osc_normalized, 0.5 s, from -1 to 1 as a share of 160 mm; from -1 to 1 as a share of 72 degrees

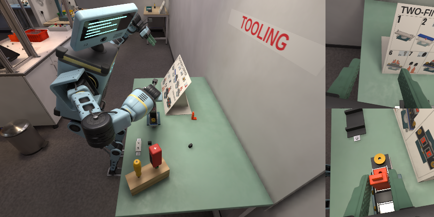R 411 -143 1004, 0 69 -72, 100 1 1, 27. L 427 350 1186, 65 -10 -76, -15 -99 0, 58. Base. Camera 430 -892 1590, 5 75 -66, 100 -5 1

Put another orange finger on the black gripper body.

[0.031, -0.005, 0.247, -0.004, 0.005, -0.007, 0.51, 0.000, 0.000, 0.000, 0.000, 0.000, 0.000, -0.05, 0.000, 0.000, 0.000]
